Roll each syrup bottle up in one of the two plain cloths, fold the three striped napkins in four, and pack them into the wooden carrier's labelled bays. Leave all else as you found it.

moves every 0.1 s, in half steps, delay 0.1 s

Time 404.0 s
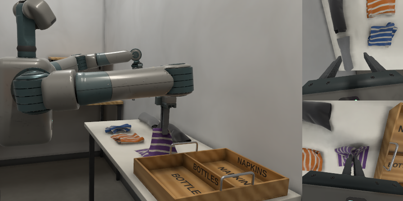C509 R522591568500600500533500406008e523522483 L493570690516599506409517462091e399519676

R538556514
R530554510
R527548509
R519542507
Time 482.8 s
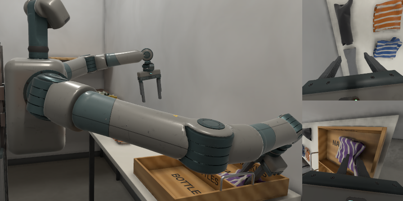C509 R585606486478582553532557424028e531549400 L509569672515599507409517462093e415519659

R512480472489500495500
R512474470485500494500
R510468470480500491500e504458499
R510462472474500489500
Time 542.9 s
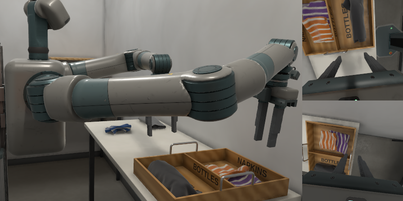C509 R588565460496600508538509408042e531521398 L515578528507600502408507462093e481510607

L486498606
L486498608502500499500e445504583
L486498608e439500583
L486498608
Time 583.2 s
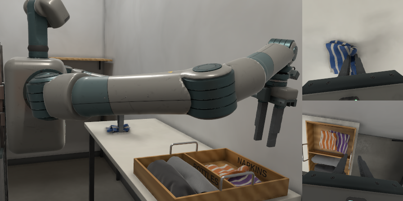C509 R588565460496600508538509408042e531520398 L464613655499600502535503406016e381535663

L495502505500500500492
L494504507500500500493
L496504507
hold
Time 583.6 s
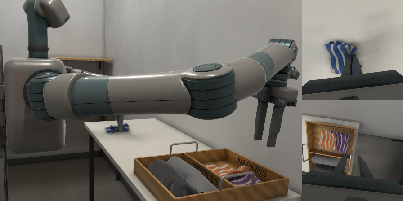C509 R588565460496600508538509408042e531520398 L464613655499600502535503406006e381535663

hold
L498502501
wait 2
L498494499
L498486499
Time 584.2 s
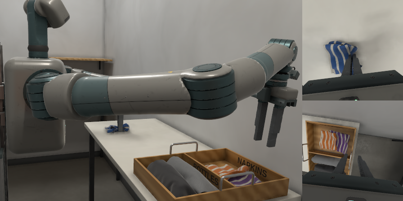C509 R588565460496600508538509408042e531520398 L464613656499600502535503406006e381535663

L498478499
L498472499499500498500
L498468499499500498495
L498466499
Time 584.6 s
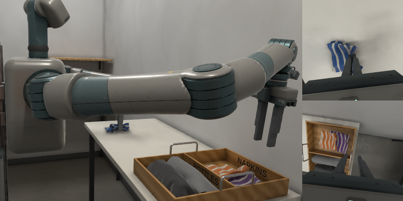C509 R588565460496600508538509408042e531520398 L464608656500600502535502406004e380534663

L498466499500500500500
L500466500
L498472499
L500478500
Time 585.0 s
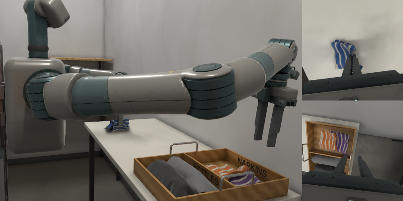C509 R588565460496600508538509408042e531520398 L464603656500600502535502406004e379533663

L498486499
hold
hold
hold
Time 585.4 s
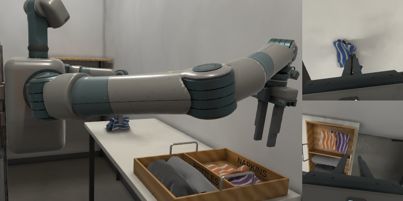C509 R588565460496600508538509408042e531520398 L464601656499600502535502406004e379533663

L500492500
L501482498
L501470498498498499500
L501462496
L501458496496498499500
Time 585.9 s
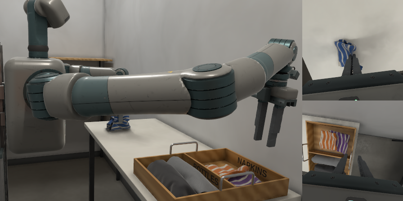C509 R588565460496600508538509408042e531520398 L464598656500600502536502407004e379532663

L502458494498498499500
L503458495498498499500
L504458491
L507458487500498500500
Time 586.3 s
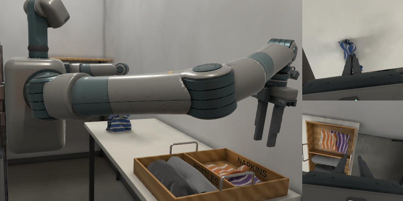C509 R588565460496600508538509408042e531520398 L464591655500600500537500407004e380531663

L510458486500498500500
L513458483500498500500
L515460481e523478500
L514462479500498500500e523480500
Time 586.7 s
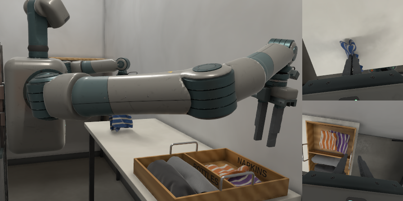C509 R588565460496600508538509408042e531520398 L467583653500600500538500407004e384528663

L513466481
L511472482
L507480487
L504488493
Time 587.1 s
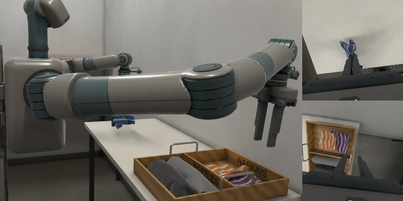C509 R588565460496600508538509408042e531520398 L469577650500600500538500408004e387526663

hold
hold
hold
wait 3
L504492493500506500500
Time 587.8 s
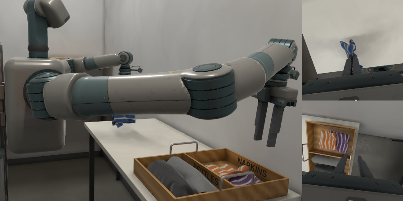C509 R588565460496600508538509408042e531520398 L470576649500600500538500408004e387525663

L508484484498514499500
L517474475498522499500
L521470468498528499500
L524466463499534498500
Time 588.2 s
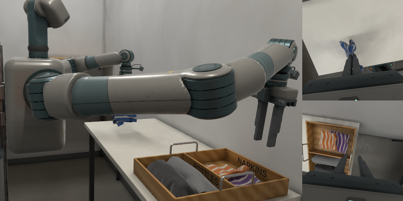C509 R588565460496600508538509408042e531520398 L472573647500600499530499405004e389524663

L527462460499538498500
L530462456497542497500
L531462454497542497500
L531468454496542499500
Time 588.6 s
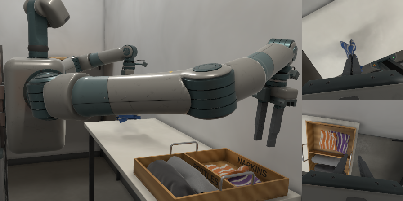C509 R588565460496600508538509408042e531520398 L478566639501600498505498400004e398521662

L531472454499542498500
L530478456499540498500
L530482456499540498500e539484492
L528484456497538495500
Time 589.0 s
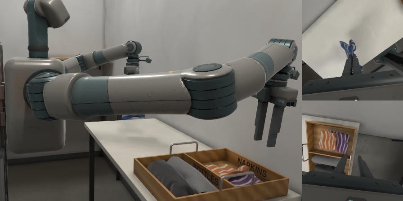C509 R588565460496600508538509408042e531520398 L483562632502600496481497402004e405519661

L530484456497538495500
L529484454499538496500
L529486454499540496500
L531488452499540496500
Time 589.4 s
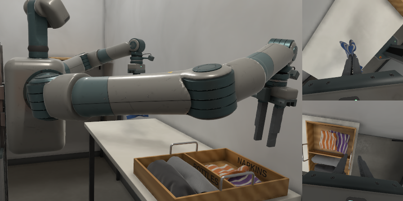C509 R588565460496600508538509408042e531520398 L488559625503600495462497408004e410517660

L531488452497540495500
L531488452497540495500
L531488452497540495500
L532490450499540496500
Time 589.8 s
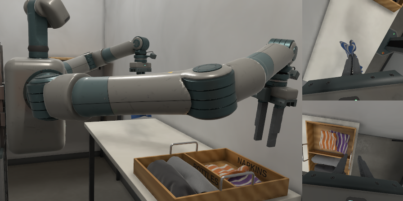C509 R588565460496600508538509408042e531520398 L494557617504600493441497419004e417516658

L532490450499540496500e546490483
L532492450499540496500e546490481
L532492450497540495500e546494481
L532494450497540495500e547494479
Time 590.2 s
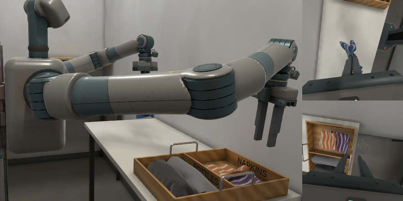C509 R588565460496600508538509408042e531520398 L500555608504600491422498438004e427515654

L534496449497542495500
L534498449500542494500
L534498451500540494500
L534498451500540494500
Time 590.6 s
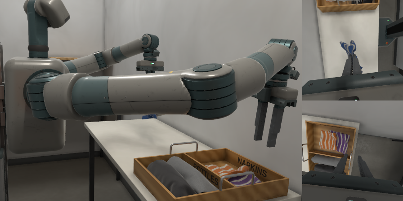C509 R588565460496600508538509408042e531520398 L506554600505599489409500458004e435514651

L534496451498540493500
L534498451498540491500
L536498451498538491500
L536500451498540491500
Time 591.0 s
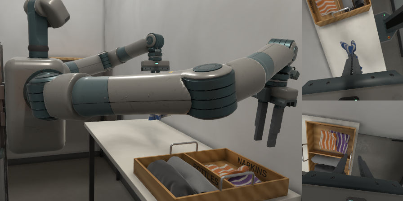C509 R588565460496600508538509408042e531520398 L513554592506599487402503481004e443515647

L536500451500540492500
L536500450501540490500
L536498450501540490500e541496469
L536498450498540491500
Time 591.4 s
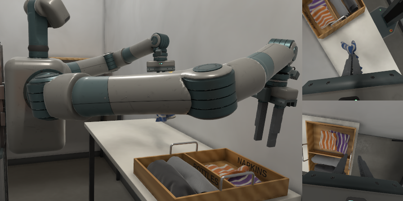C509 R588565460496600508538509408042e531520398 L519554584507599486400508501004e449515643

L536498450498540491500
L538500450498538491500
L539500448500538492500
L540500449500538492500
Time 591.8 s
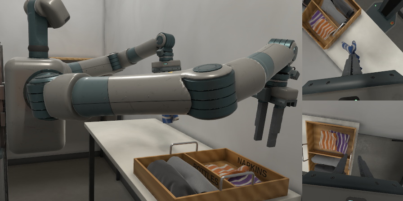C509 R588565460496600508538509408042e531520398 L526553575508598483405513527004e458515636

L541500447500540492500
L541500447498538491500
L541500445498538491500
L542500443499538489500
